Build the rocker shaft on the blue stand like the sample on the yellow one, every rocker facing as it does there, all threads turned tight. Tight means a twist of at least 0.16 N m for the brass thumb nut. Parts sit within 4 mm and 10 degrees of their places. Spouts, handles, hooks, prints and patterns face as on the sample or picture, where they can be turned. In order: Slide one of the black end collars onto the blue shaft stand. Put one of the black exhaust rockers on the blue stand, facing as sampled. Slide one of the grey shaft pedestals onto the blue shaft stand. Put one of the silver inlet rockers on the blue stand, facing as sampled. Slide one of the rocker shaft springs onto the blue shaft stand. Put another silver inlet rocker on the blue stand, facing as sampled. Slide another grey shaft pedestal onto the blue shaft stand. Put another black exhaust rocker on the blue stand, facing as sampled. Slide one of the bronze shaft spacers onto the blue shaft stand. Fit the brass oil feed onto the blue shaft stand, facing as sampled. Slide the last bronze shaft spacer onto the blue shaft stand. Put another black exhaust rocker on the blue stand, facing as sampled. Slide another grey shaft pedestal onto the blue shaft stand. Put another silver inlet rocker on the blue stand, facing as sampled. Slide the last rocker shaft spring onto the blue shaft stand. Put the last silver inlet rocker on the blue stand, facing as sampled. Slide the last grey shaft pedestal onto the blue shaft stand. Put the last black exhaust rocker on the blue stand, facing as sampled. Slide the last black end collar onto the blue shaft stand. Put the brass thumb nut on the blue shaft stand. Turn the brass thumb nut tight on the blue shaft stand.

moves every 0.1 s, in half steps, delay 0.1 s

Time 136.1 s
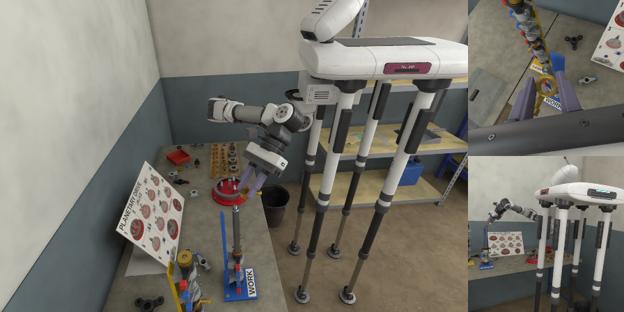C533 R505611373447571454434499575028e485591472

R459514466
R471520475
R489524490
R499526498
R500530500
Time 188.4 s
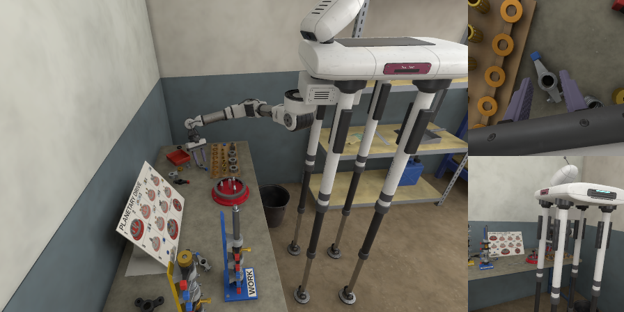C533 R448702546523591467417500444038e523631574

R502516499484496489500
R502526499491498494500
R500532500
R498528501
R500518500
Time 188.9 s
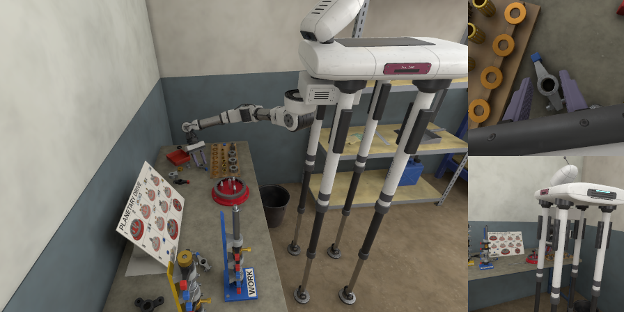C533 R448707546532584456419501442038e518636569

R500510500
hold
R500500500
R500498500500500500481
hold
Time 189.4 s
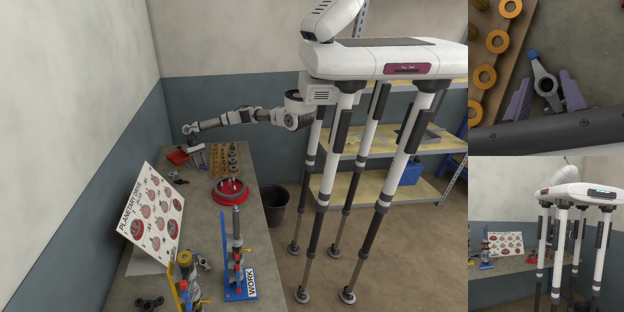C533 R448710546532584457419501442038e517637568

hold
hold
hold
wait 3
R500492500
R500480500
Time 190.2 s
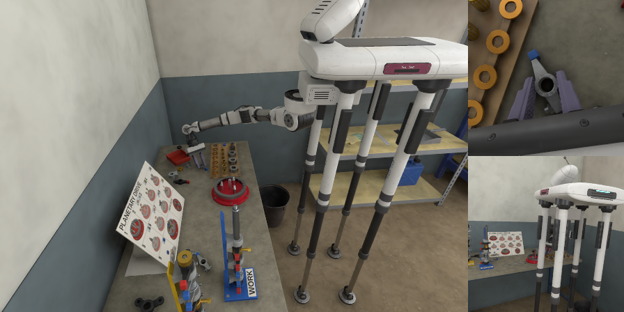C533 R448710546532584457419501442029e517637568

R502462496
R508448486
R518436464500502500500
R529432443500504500500
R537436426501504502500
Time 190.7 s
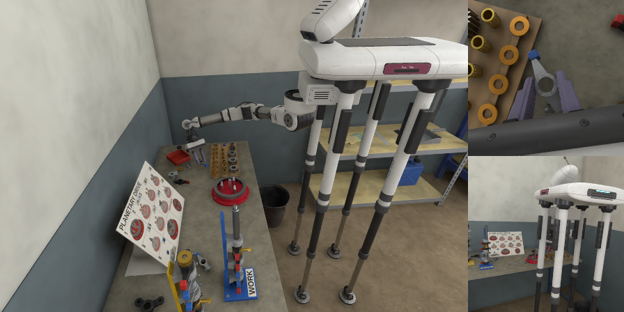C533 R450699542531585457418501442029e521633572

R539438418501504502500
R541442412500504500500
R544444410500506500500
R544448410
R546448409501504502500
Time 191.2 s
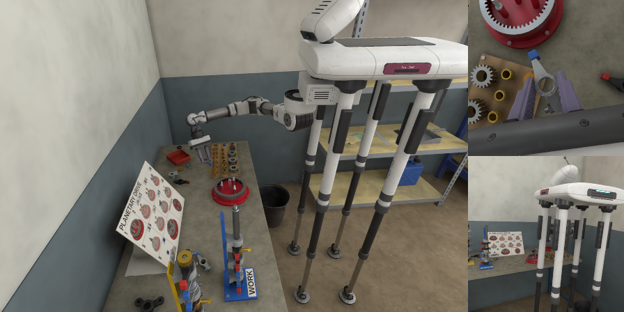C533 R462683519528586457416501446029e530627578

R545450408501506502500
R543450409502506499500
R543450409502504499500
R543450409501504502500
R546450409501504502500
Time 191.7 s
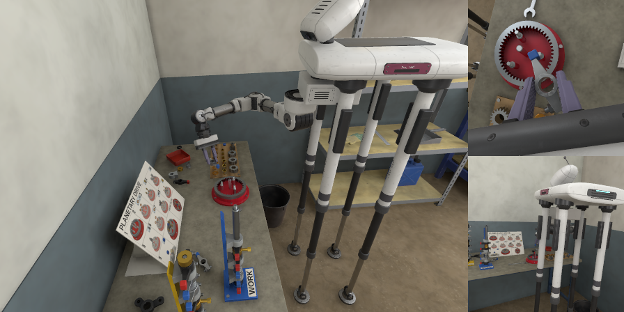C533 R472671498525587458414501450029e529622578

R544450410500506500500
R544450410500506500500
R543450409501506502500
R543450409501506502500
R540450408500506500500
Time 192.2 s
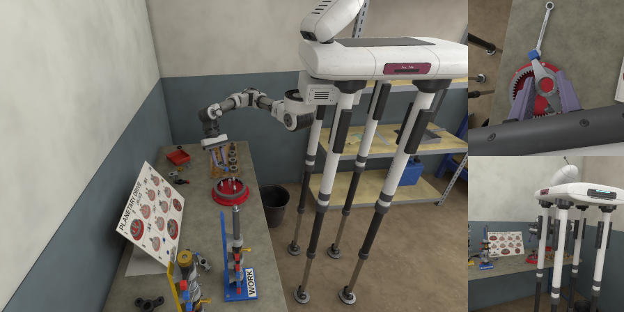C533 R485657472521588458411500455029e518612573

R536450406500508500500
R534452405500510500500
R533452403500514500500
R530450403499514498500
R526450403497516499500
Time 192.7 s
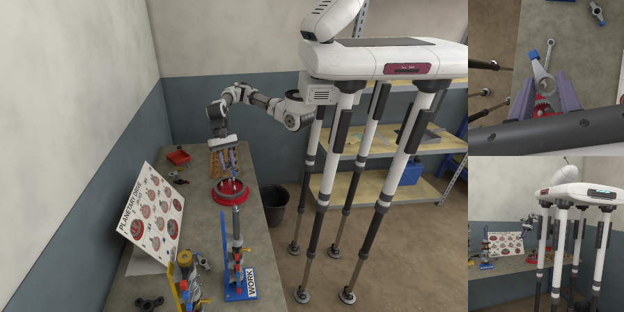C533 R494645449518589457408500462029e506602562

R523452402497518499500
R522452400497520499500
R519450400497520499500e463444415
R513452398496522500500
R511452398496524500500e470458408
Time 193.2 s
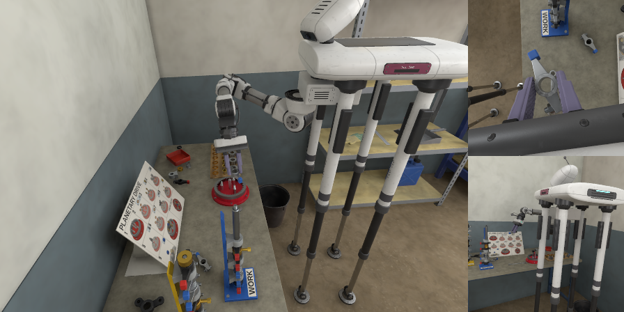C533 R500633423511588454403500477029e494587541

R511452398496526500500e467476403
R508452397495528499500e467494399
R506454398495528499500e473500393
R506454398494526501500e481500390
R507454403494526501500e486502392
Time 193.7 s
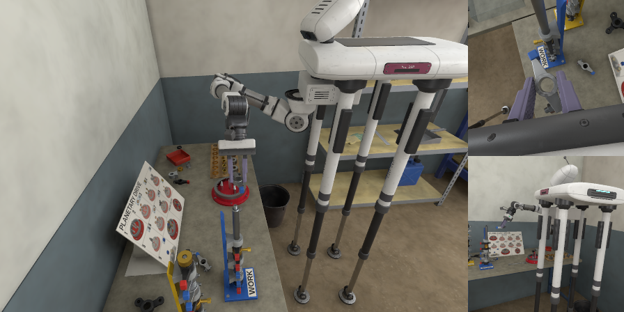C533 R502621396500586449400500501029e486581515

R507458411496524500500e497494402
R505470434496518500500e500500423
R503480458498512501500e499510447
R500490481498506501500e495516473
Re499504491
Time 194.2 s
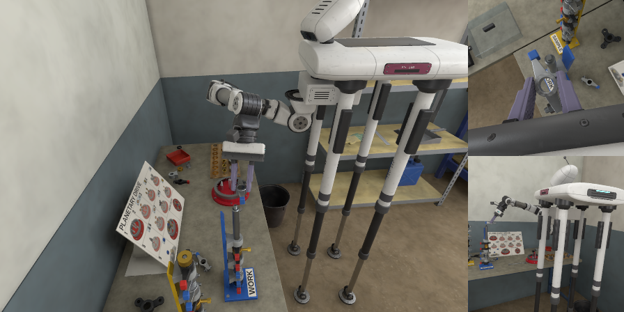C533 R504612376489584447402499519029e484581492

hold
hold
R494500490
R488502477
R482510462
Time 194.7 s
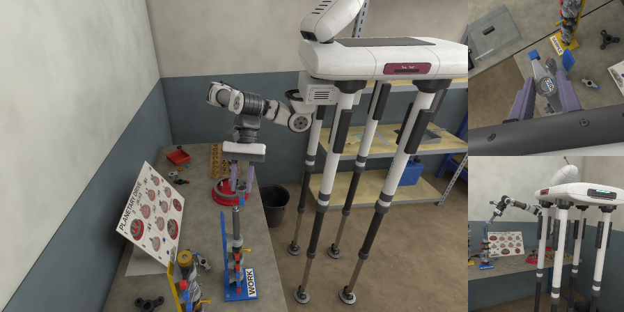C533 R504611375489584447402499520029e484582491

R478516460
R484520470500500500500
R493522488
R499524498
R501526502
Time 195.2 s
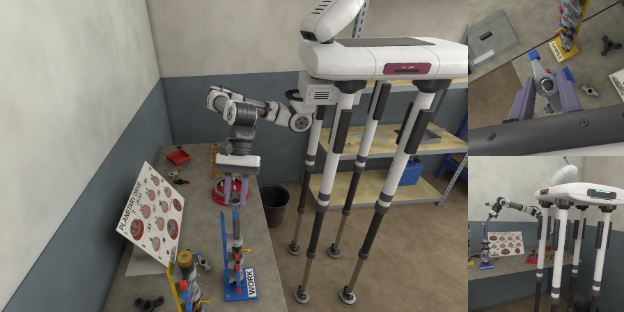C533 R500616367489584447402499520029e484584484

R500538500
R500552500
R500570500
R501582502
R501580502
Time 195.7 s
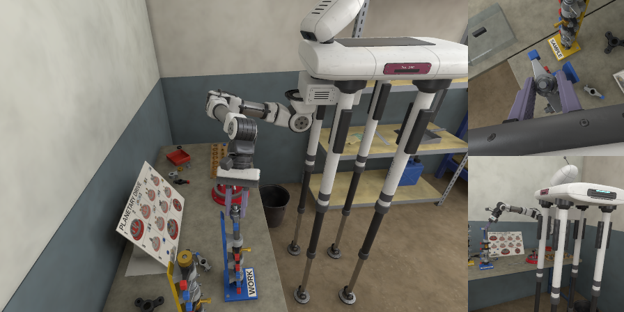C533 R500628367489584447402499520029e483589485

R500570500
R500556500
R500542500
R501528502
R501518502500500500510
